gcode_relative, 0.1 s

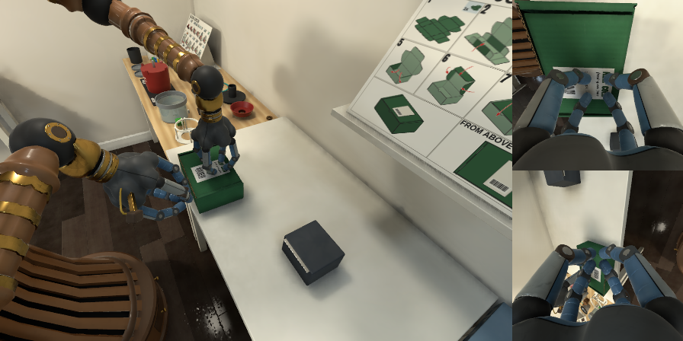R 502 -177 181, 62 -1 -79, -55 71 -44, 16, tips 0 -18 179, 18 0 179, 0 18 179, -18 0 179. L 655 -10 95, 1 0 -100, 71 70 1, 40, tips 0 29 179, 30 0 179, 0 -30 179, -29 0 179. Base. Camera 473 -594 651, 36 62 -70, 88 -47 3

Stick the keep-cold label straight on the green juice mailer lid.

T1 G91 G1 X0.0 Y0.0 Z0.0 A0.0 B0.0 C0.0 S24.0
T1 M100 (thumb) 0.0 -4.5 0.0
T1 M100 (index) 4.6 0.0 -0.5
T1 M100 (middle) 0.0 4.5 0.0
T1 M100 (ring) -4.5 0.0 -0.5
T2 G91 G1 X-3.2 Y-0.3 Z6.3 A0.0 B0.0 C0.0 S49.2
